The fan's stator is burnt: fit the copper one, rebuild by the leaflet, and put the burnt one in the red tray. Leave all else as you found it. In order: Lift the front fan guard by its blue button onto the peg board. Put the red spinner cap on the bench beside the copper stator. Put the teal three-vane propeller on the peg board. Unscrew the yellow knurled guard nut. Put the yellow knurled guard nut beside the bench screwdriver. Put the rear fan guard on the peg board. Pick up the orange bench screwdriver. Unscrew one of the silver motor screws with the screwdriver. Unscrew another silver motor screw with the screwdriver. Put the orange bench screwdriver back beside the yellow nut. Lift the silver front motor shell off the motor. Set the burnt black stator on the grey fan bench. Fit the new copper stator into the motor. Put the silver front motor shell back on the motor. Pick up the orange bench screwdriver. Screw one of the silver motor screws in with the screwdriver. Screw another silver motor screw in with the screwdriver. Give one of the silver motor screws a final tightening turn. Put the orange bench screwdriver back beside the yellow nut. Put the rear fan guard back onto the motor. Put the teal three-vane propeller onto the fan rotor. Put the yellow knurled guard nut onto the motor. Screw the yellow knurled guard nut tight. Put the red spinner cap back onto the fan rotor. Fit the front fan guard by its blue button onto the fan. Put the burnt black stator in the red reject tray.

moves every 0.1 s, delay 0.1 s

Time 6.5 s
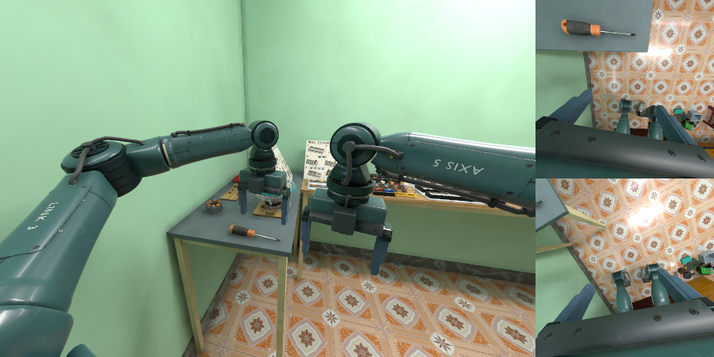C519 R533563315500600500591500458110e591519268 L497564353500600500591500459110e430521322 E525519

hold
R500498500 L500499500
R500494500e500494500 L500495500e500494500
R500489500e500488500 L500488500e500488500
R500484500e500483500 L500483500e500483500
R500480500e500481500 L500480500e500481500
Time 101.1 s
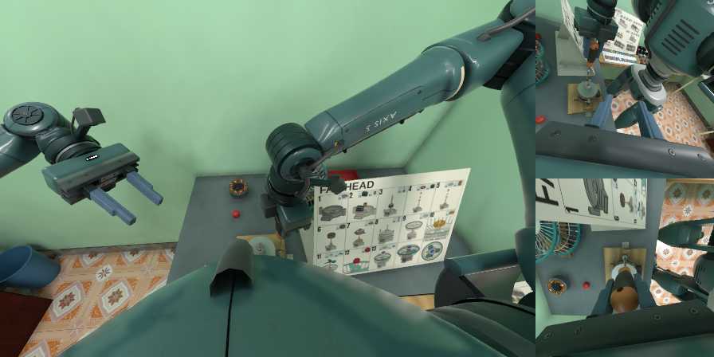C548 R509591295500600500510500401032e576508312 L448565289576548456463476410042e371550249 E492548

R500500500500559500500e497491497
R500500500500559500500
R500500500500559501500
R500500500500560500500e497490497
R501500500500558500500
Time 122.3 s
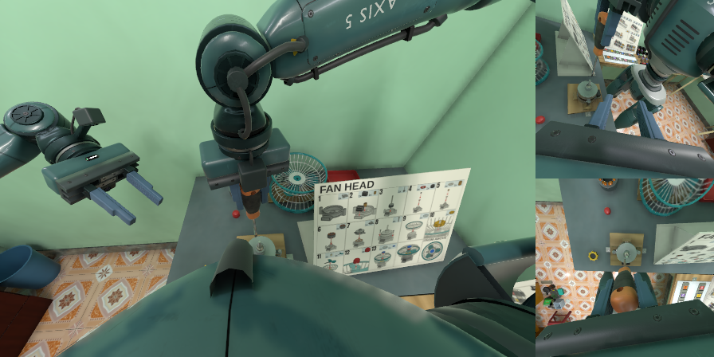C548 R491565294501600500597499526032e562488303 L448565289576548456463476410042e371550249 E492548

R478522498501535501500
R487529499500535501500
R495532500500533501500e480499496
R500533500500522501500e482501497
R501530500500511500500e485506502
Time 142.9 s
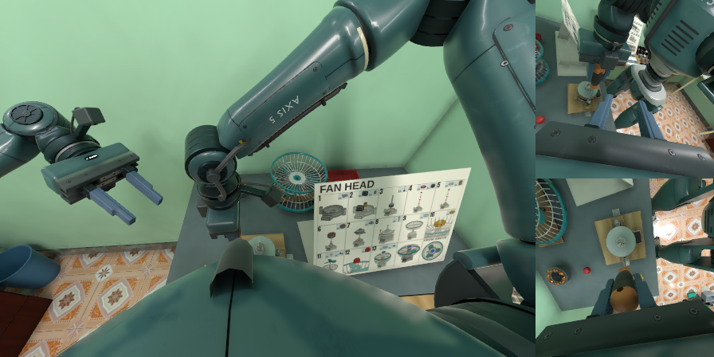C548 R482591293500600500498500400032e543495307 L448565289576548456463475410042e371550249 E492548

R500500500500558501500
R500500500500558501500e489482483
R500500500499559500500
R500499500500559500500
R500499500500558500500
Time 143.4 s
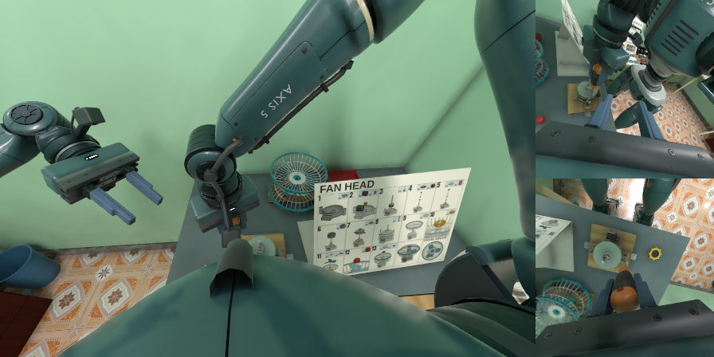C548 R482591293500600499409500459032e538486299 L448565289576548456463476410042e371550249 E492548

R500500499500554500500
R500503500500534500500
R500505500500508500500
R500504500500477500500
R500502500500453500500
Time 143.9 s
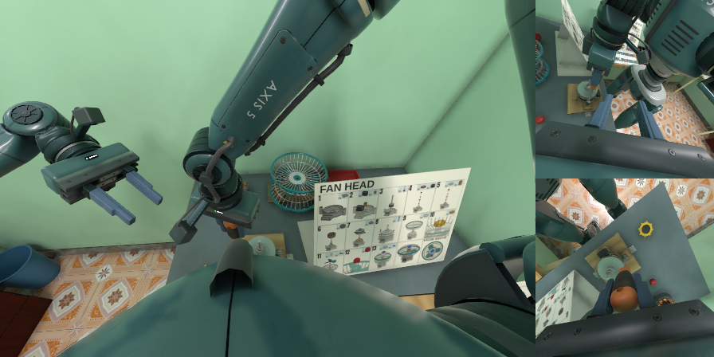C548 R482592293500600500403500525032e533482293 L448565289576548456463476410042e371550249 E492548

R500502500500442500500
R500502500499440500500
R500502501499440500500e513518519
R501502500500441500500
R501502500500440500500
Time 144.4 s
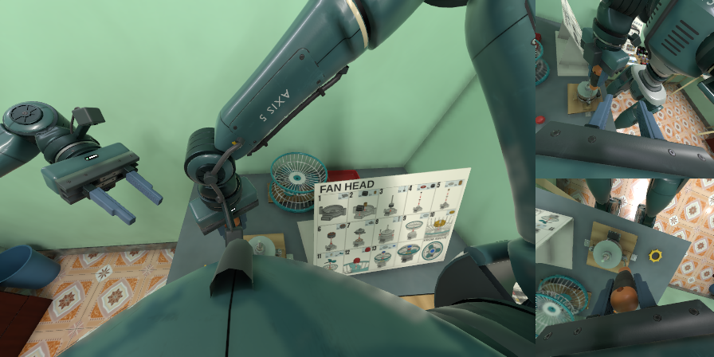C548 R482592293500600500432500426032e540490303 L448565289576548456463476410042e371550249 E492548

R500502500500441500500
R500502501500440499500
R500502500500440499500
R501502501500441500500e507516510
R501502501500440500500
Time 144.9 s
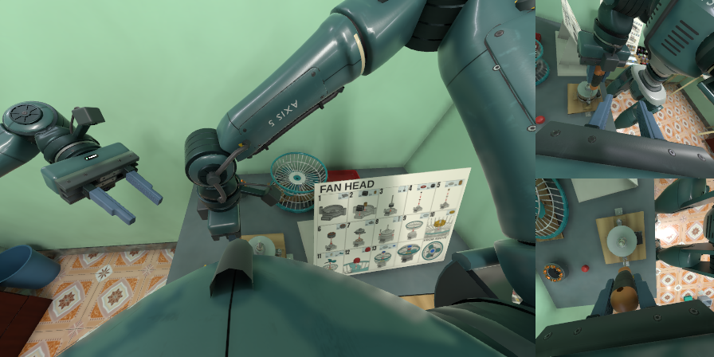C548 R482592293501600501537500407032e545500310 L448565289576548456463476410042e371550249 E492548

R501502500500441500500
R500502500500440499500
R500502501500440499500e504513506
R501502501500440499500
R501502500500440500500
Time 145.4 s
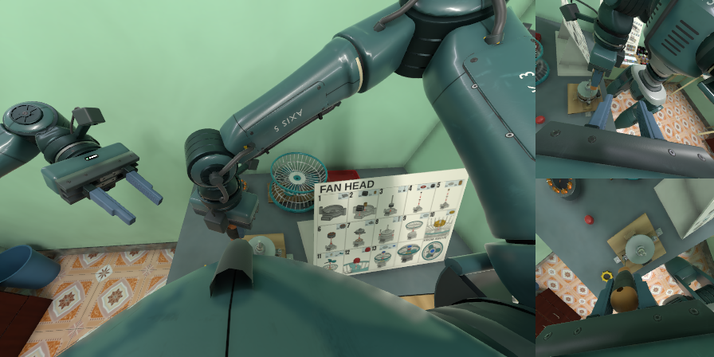C548 R482592293500600501598500482032e547506313 L448565289576548456463476410042e371550249 E492548

R501502500500440500500e504511505
R500502500500441499500
R500502500500440499500
R500502501500440500500
R501502501500445500500e504509503
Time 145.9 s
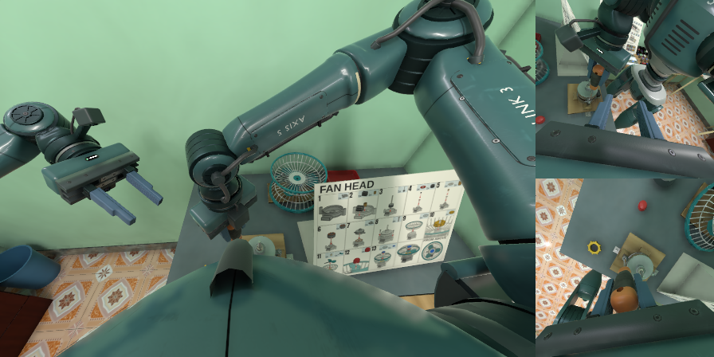C548 R482592293500600500549500587032e550514316 L448565289576548456463476410042e371550249 E492548

R500502500500465500500
R500502500
hold
hold
R500499500
R500496500
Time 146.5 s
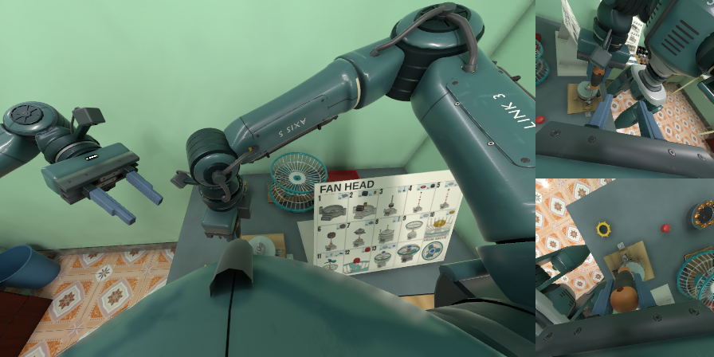C548 R482592293499600500510500600032e550514316 L448565289576548456463476410042e371550249 E492548

R500495500
R501497501500504500500
R500499501500525500500
R500500500500547500500e497491497
R500500499500556500500
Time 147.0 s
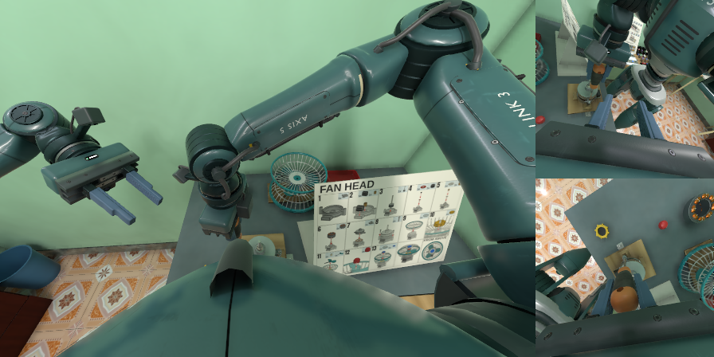C548 R482591293500600500536500593032e550512316 L448565289576548456463476410042e371550249 E492548

R500500500500558501500e497489496
R500500500500558501500
R500500500499559500500e496488495
R500500500499559500500
R500500500500559500500
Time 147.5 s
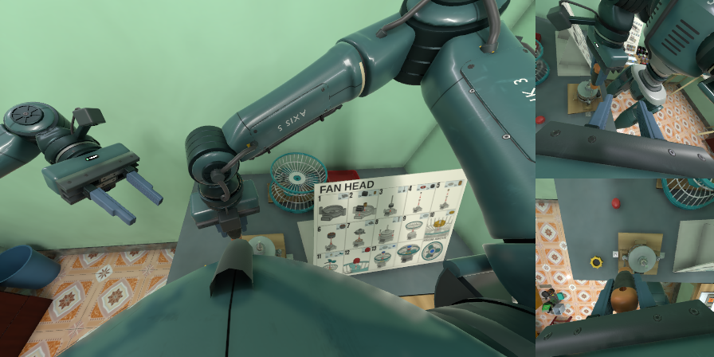C548 R482591293500600500598500521032e548507314 L448565289576548456463476410042e371550249 E492548

R500499500500558500500e495486493
R500499500500558501500
R499500500500559501500
R500500500500559500500e492484490
R500500501500558500500
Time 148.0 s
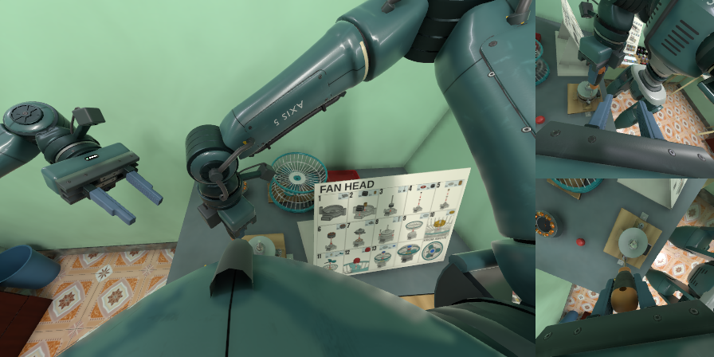C548 R482591293500600500551500414032e545498309 L448565289576548456463475410042e371550249 E492548

R500499500500558500500
R500499500500559500500e491483487
R500500500500559500500
R500500500500558501500
R500500500500558501500e488481482
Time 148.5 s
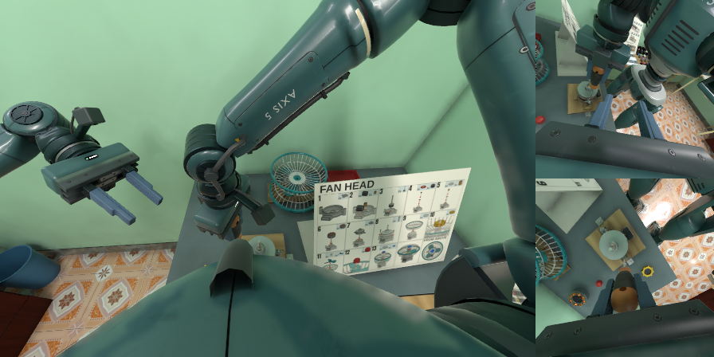C548 R482591293501600500455500411032e541491303 L448565289576548456463475410042e371550249 E492548

R501500500500558500500
R500499500500558500500
R500499500500559500500
R500500500499555500500
R500503500499534500500
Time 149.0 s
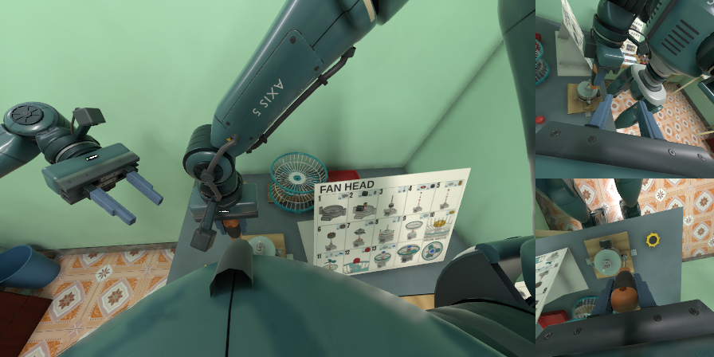C548 R482591293500600500401500513032e532480291 L448565289576548456463476410042e371550249 E492548

R500505500500507500500e498503502
R500504500500477500500e509511516
R501503500500452500500e515516523
R501502500500442500500
R500502500500441500500
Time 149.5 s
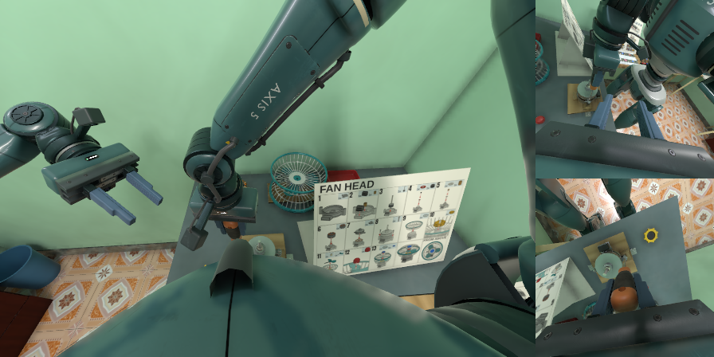C548 R482592293500600500401500485031e536485298 L448565289576548456463476410042e371550249 E492548

R500502500500440500500
R500502500500440500500
R501502500500440500500
R501502501500441500500
R500502501500441499500
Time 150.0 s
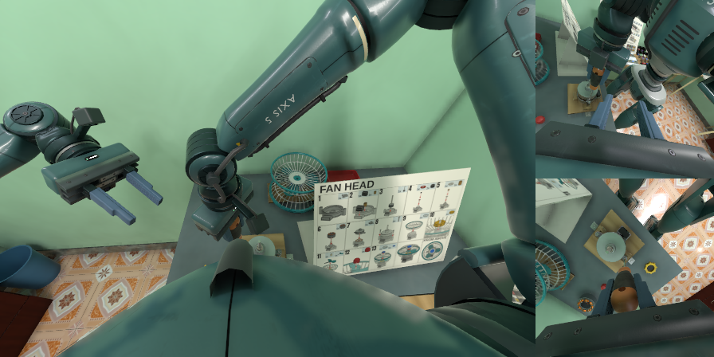C548 R482592293500600500471500404031e543495307 L448565289576548456463476410042e371550249 E492548

R500502500500441499500e506516510
R501502500500440500500
R501502500500440500500
R500502501500440499500e504515508
R500502501500440499500
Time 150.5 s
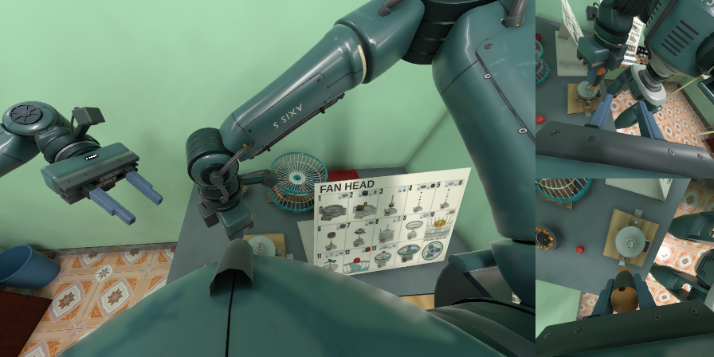C548 R482592293500600501566501425031e546502311 L448565289576548456463476410042e371550249 E492548

R501502500500440500500
R501502500500440500500e505512506
R500502501500440499500
R500502500500441499500
R501502500500440500500
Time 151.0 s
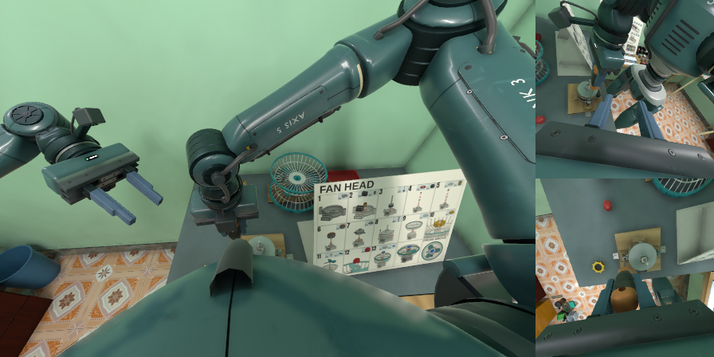C548 R482592293500600500593500537031e548510315 L448565289576548456463476410042e371550249 E492548

R501502500500440500500e503510503
R500502501500440500500
R500502500500444499500
R500502500500465500500
R501502500500487500500
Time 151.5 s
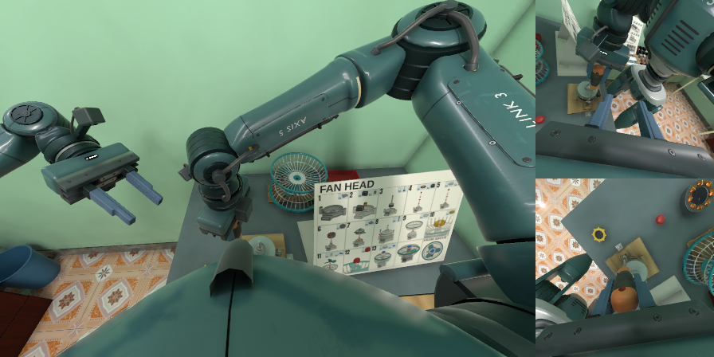C548 R482592293500600500521500598031e550514316 L448565289576548456463476410042e371550249 E492548

hold
hold
R500499500
R500496500
R500495500
R500497501500504500500
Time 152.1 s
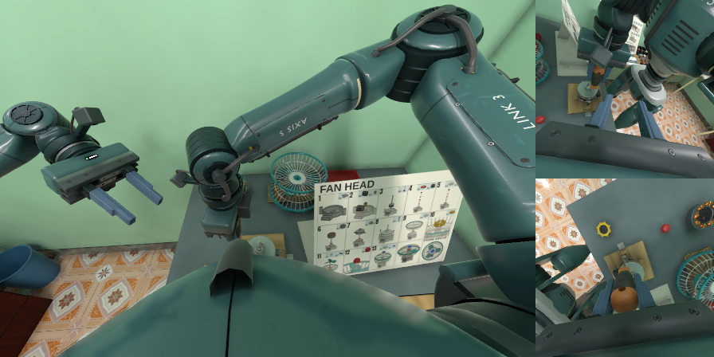C548 R482591293500600500510500600031e550514316 L448565289576548456463475410042e371550249 E492548

R500499501500525500500e499493498
R500500500500547500500
R500500499500557500500
R500500500500559501500e497489496
R500500501500559501500
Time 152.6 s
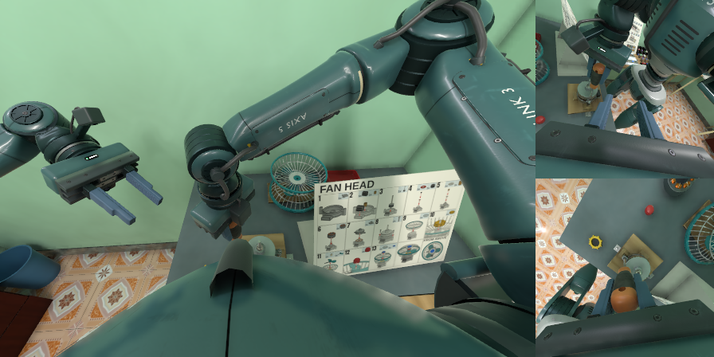C548 R482591293500600500564500577031e550512316 L448565289576548456463476410042e371550249 E492548

R500500500499558500500e496488495
R500499500499558500500
R500500500500559500500
R500500500500558500500e495486493
R500500500500558501500
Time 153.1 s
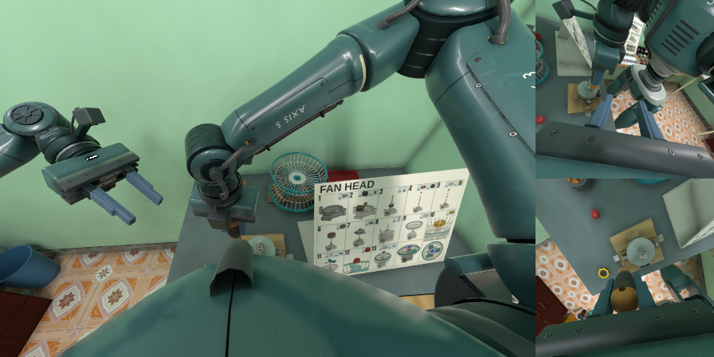C548 R482591293500600500594500466031e547503312 L448565289576548456463475410042e371550249 E492548

R499499500500559501500
R500500500500559500500e493485491
R500500500500559500500
R500499500500559500500
R500499500500558500500e491482487
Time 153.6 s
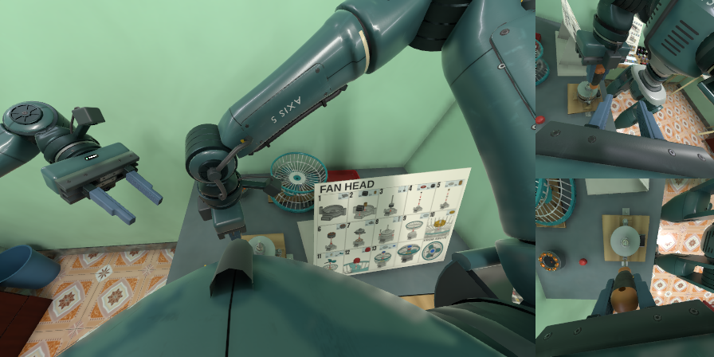C548 R482591293500600500509500400031e544495307 L448565289576548456463476410042e371550249 E492548

R500500500500558500500
R500500500500559500500
R500500500500559501500e489482482
R501499500500558501500
R501499500500558500500
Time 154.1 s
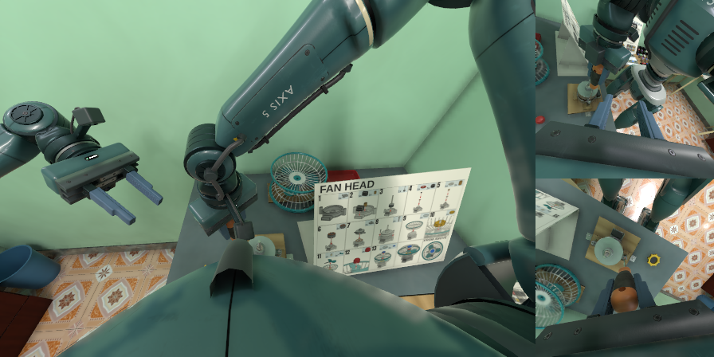C548 R482591293499600500414500448031e538485298 L448565289576548456463475410042e371550249 E492548

R500500500499559500500
R500500500499555500500
R500499500500534500500
hold
R500500500500502500500
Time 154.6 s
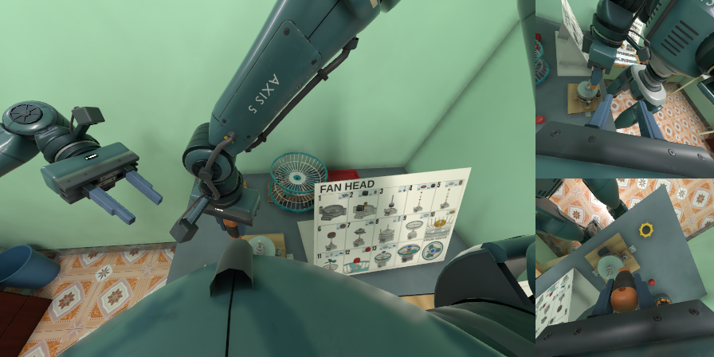C548 R482591293500600500405500531031e532480290 L448565289576548456463476410042e371550249 E492548

hold
hold
R499503500
R499505499500497500500
R500504499500487500500
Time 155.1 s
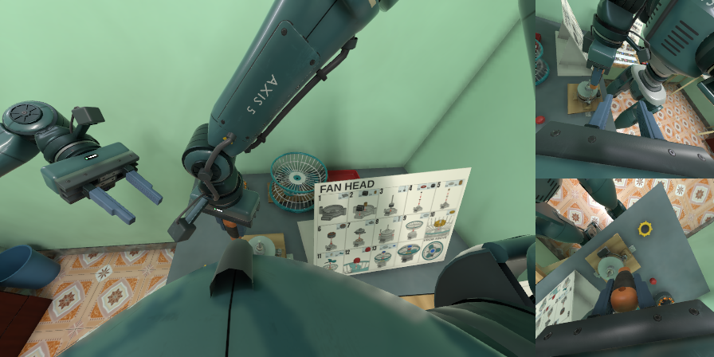C548 R482591293499600500405500532031e532480290 L448565289576548456463476410042e371550249 E492548

R500502500500476500500
R500502500500472500500
R500502500500471500500
R500502500500470500500
R500502500500470500500
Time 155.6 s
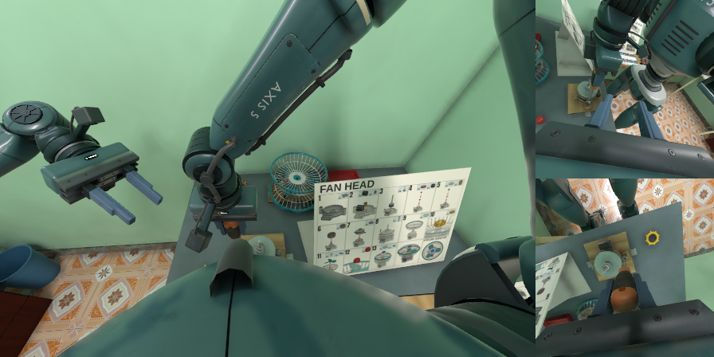C548 R482592293500600500401500486031e535484296 L448565289576548456463476410042e371550249 E492548

R500502500499471500500
R500502500499470500500
R500502500500470500500
R500502500500470500500
R500502500500470500500
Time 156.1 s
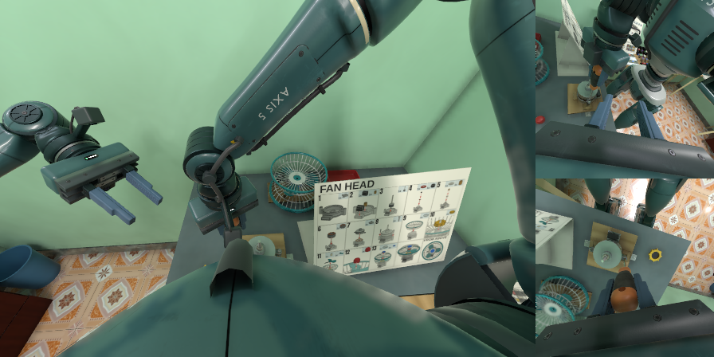C548 R482592293500600500420500440031e538488300 L448565289576548456463476410042e371550249 E492548

R500502500500470500500
R500502500500470500500
R500502500499470500500e505508508
R500502500499470500500
R500502500500470501500
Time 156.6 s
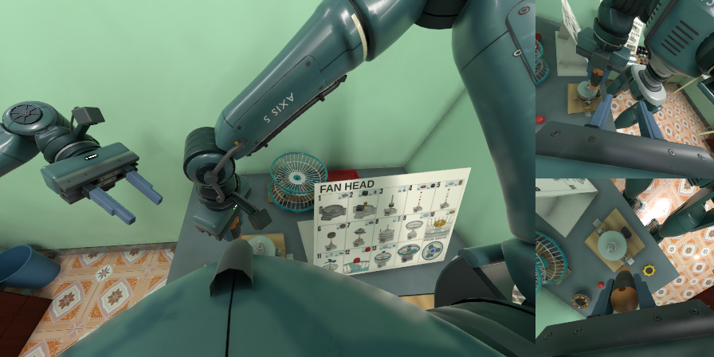C548 R481592293501600500464500407031e541493305 L448565289576548456463476410042e371550249 E492548

R500502500500470501500
R500502500500470500500
R500502500500470500500
R500502500500470500500
R500502500500470500500
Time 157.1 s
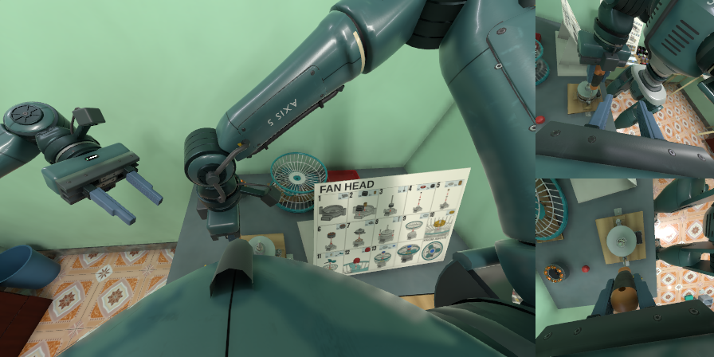C548 R481592293501600501525500403031e544498309 L448565289576548456463476410042e371550249 E492548

R500502500499470500500
R500502500499471500500e503507504
R500502500500470500500
R501502499500470500500
R501502500500470500500
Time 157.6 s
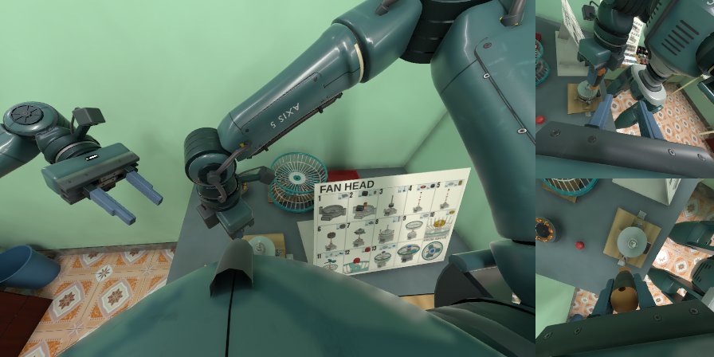C548 R481592293501600501573500431031e545502311 L448565289576548456463476410042e371550249 E492548

R500502500500471500500
R500503500500471500500
R500503500500470500500
R500503500500470500500
R500503500500470500500e502506503
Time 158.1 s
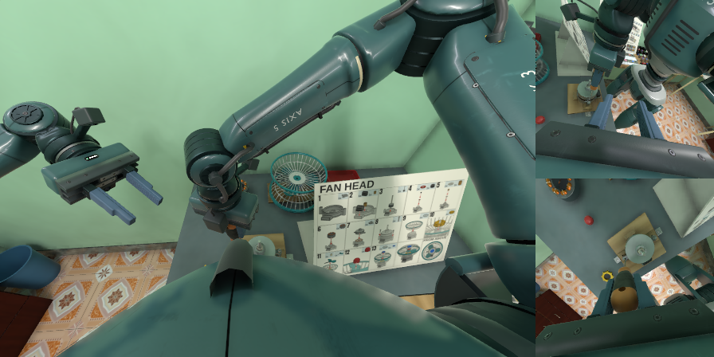C548 R481592293500600501597500475031e547505313 L448565289576548456463476410042e371550249 E492548

R501503500499470500500
R501503500499470500500
R500503500500470500500
R500503500500470500500
R500503500500471500500e501505502
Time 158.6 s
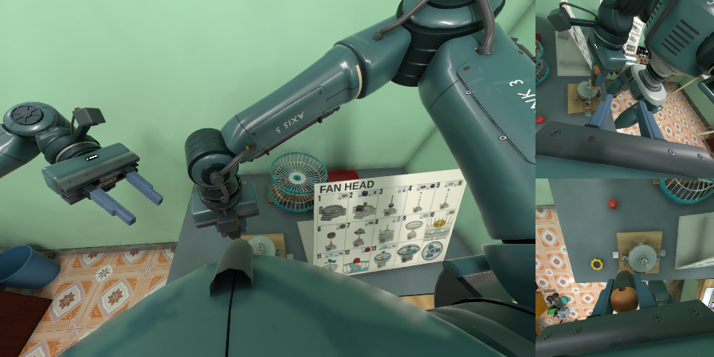C548 R482592293500600501595500531031e548509314 L448565289576548456463476410042e371550249 E492548

R500503500500471500500
R500503500500470500500
R500503500500470500500
R501503500500470500500
R501503500500470500500
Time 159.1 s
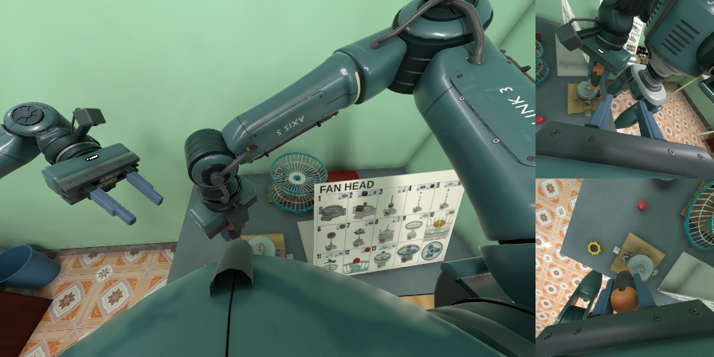C548 R482592293500600501565500576031e549512316 L448565289576548456463476410042e371550249 E492548

R500503500500470500500
R500503500500471500500e501504501
R500503501500473500500
R500503501500482500500
hold
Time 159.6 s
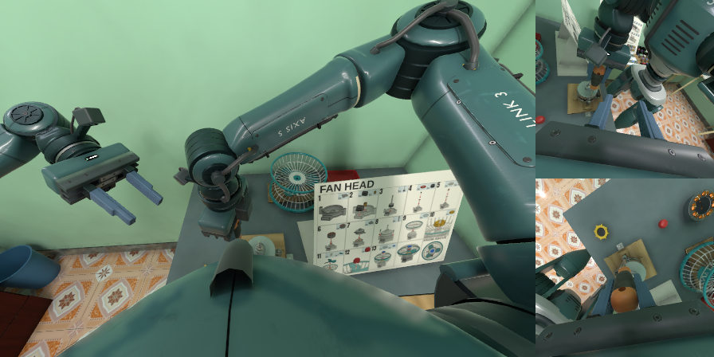C548 R482592293500600500512500599031e550514316 L448565289576548456463476410042e371550249 E492548

hold
R500488500
R500471500 L503501501
R500457500 L517501501
R501453500499501501500e510477492 L533502502
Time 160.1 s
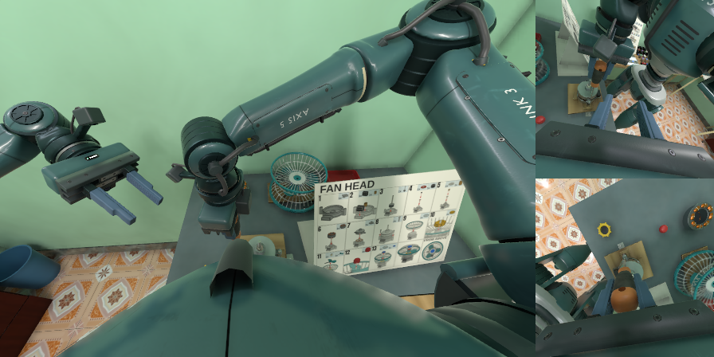C548 R482583293499600501510499600031e552509315 L449565290576548456463475410042e372551250 E492548

R501455499499504505500 L546504503
R502462497499507510500 L551504504
R507478494497512518500 L548504503
R511492491495516525500 L540503503e517506525
R513500489493518527500 L523502502
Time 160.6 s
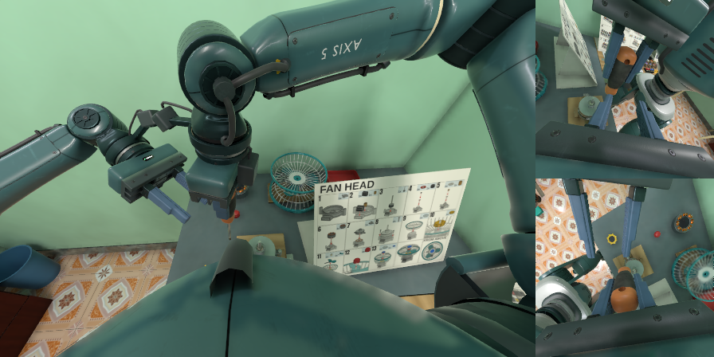C548 R484565291478598499523506597031e572506312 L474567291576548455463475411042e381557266 E492548

R513501489492516525500 L507500500
R507501492494509516500e536515491
L499500500
hold
hold
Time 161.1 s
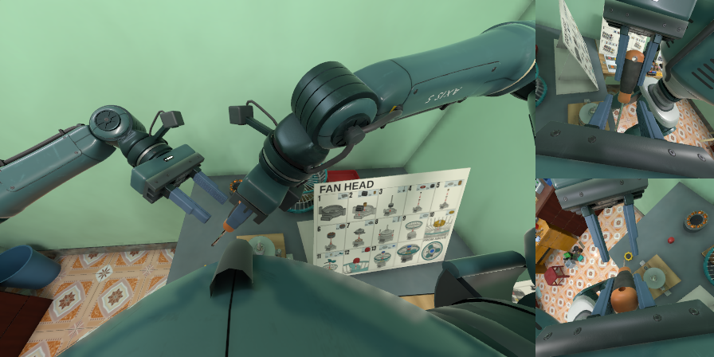C548 R488565287450586497537525590031e588512309 L477568292576548456463475410042e382557267 E492548

hold
L511507494
L520513488
L521513487
L517511490
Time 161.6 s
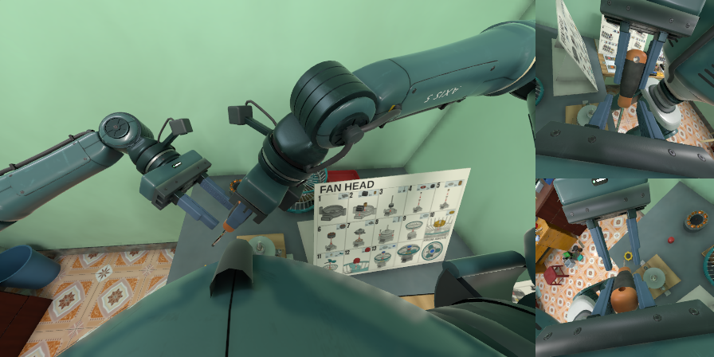C548 R488565287450587497537524590031e588512309 L482570289576548456463475410042e383559268 E492548

L510506495
hold
L500500500
hold
L500500500500500500460
L500500500500500500460
L500500500500500500460
hold
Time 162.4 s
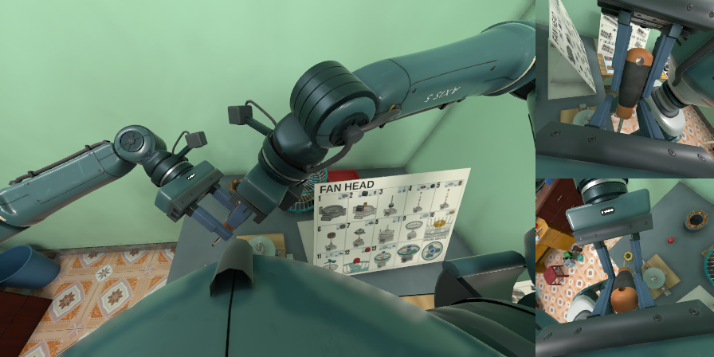C548 R488565287450587497537524590031e588512309 L487573287576548456463475410042e385561269 E492548

hold
L500500500500500500468
hold
hold
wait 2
R500500499500501500515
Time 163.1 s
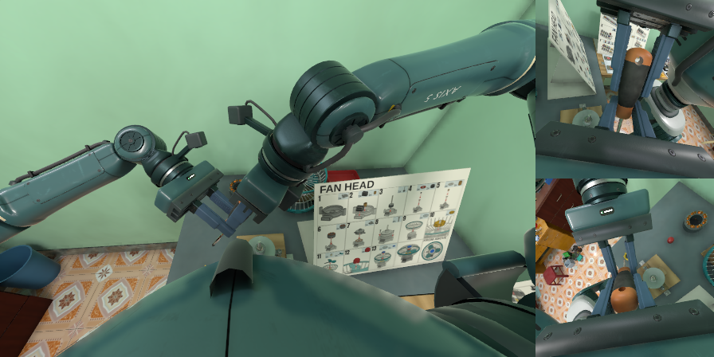C548 R488565287450587497537524590031e588512309 L487573287576548456463475410025e385561269 E492548

hold
hold
hold
R505492501
R512479501
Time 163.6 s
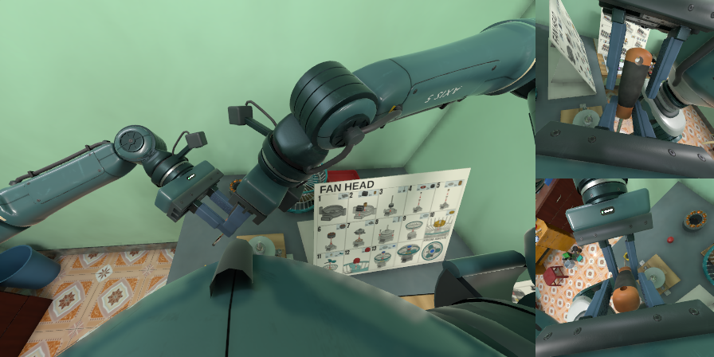C548 R488565287450587497537524590046e587512309 L487573287576548456463476410025e385561269 E492548

R518469501
R521464501
R517471501
R508487500
hold
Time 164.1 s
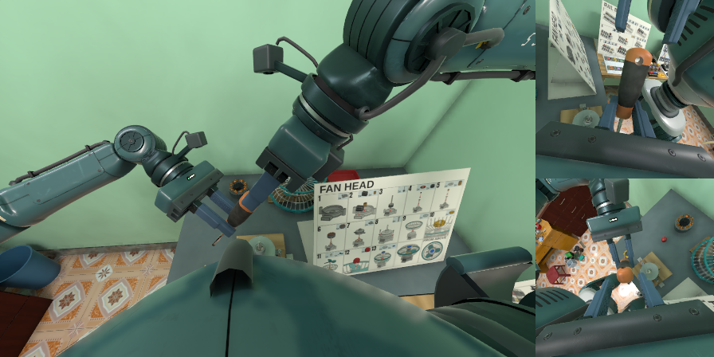C548 R497550288450587498537524590046e598509302 L487573287576548456463475410025e385561269 E492548

R499500501 L499500500
hold
R500509501498503498497 L494507502497497506500
R499526502495510494500e490497505 L484521505492491516500
R498541504492516491500e483498510 L475531508489486523500
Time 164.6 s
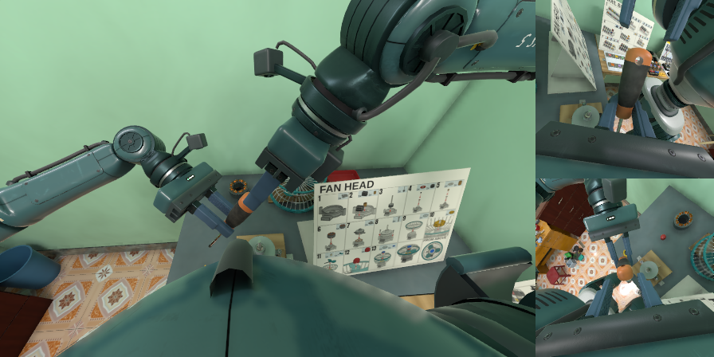C548 R497553288452588497541525587043e598509303 L485576287574551457468470410025e384560268 E492548

R498550505491520489500e477501514 L471534509489482526500
R498555505491523488500 L470535509490480527500
R499555505493524487500 L470536509491479527500
R499554505494524487500 L470535509492478525500e493488494
R499554505495524487500 L469534509493477524500
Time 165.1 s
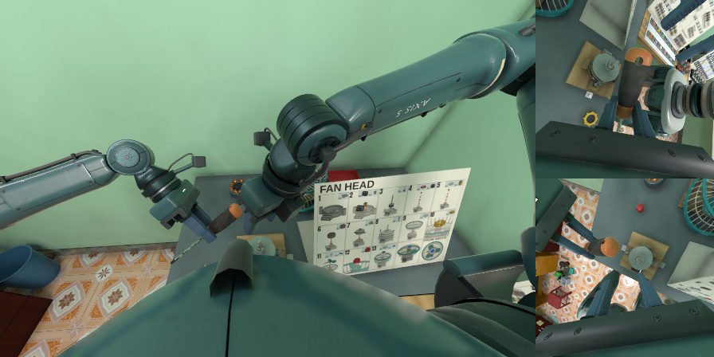C548 R496584291475597499581522555043e579512313 L467597292554578469528449419025e378553263 E492548

R499554506496524488500e461515514 L470534509495476524500
R499554506497525488500 L470534509496474523500
R499550505498524489500 L470533509498473522500
R499544504499520490500 L469533510500472521500
R500531503500514493500 L470534510501471520500
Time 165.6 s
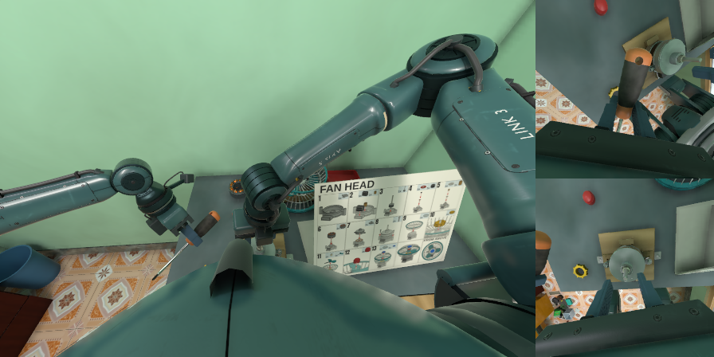C548 R495613294497600500599503513043e559524319 L450616297528595484581468451025e376552260 E492548

R500513501 L472534509502471519500
L476536508504471518500
R500499500500500500500 L481539506506470516500
L488537504506477512500
L494535502503489506500
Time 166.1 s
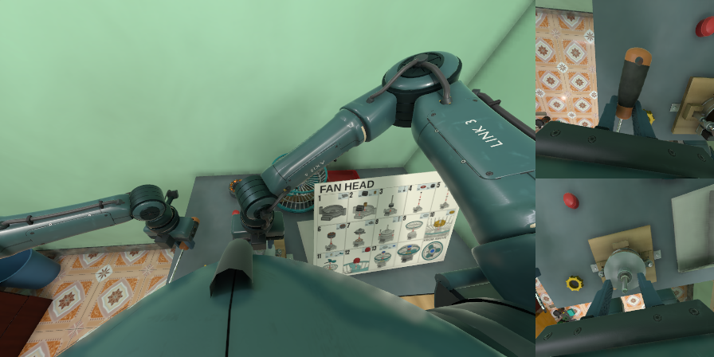C548 R495616294500600500600500507043e557526319 L438637301501600499600499499025e379558261 E492548

L499527501
L500517500
L500508500e501500502
hold
L500500500
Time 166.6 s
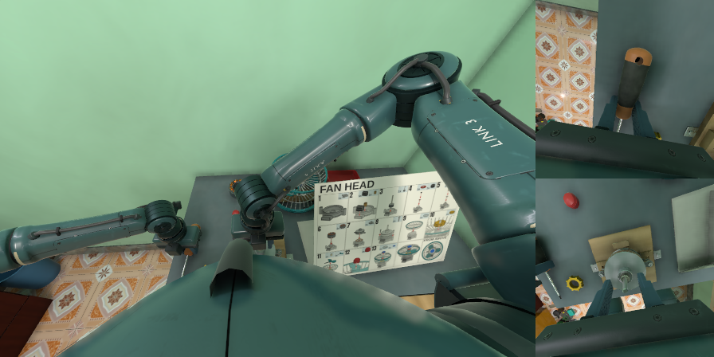C548 R495616294500600500600500508043e557526319 L437646301500600500600500501025e380562262 E492548

hold
hold
L500500500500500500517
hold
hold
hold
